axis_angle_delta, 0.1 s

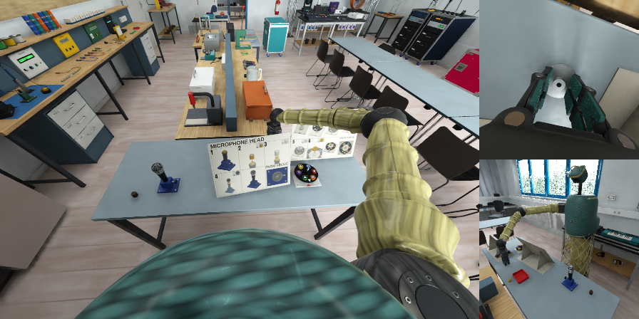R 857 -364 884, 0 0 -100, -11 -99 0, 33. Base. Head -10 50. Camera 126 -15 1656, 63 -11 -77, -17 -98 0

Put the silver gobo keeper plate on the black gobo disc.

position: -0.1 0.0 0.0; rotation: -0.80 -0.32 -0.50 0.1; gripper: 0.0
base: 0.0 0.0 0.0
